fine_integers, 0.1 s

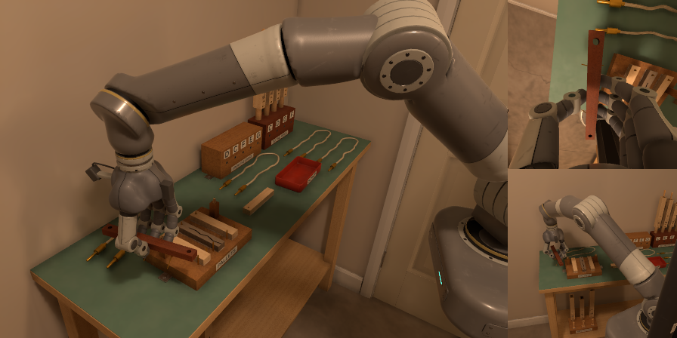R 701 157 131, -1 -5 -100, -8 -100 5, 14, tips 0 -20 175, 30 17 177, 0 17 177, -30 17 177. Camera 379 656 626, 21 -84 -50, -96 -27 5
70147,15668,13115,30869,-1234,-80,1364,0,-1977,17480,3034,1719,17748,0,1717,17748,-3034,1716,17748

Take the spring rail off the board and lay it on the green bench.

70470,17950,9397,30596,-4321,-162,0,0,801,16094,3034,310,17131,0,309,17131,-3034,307,17131
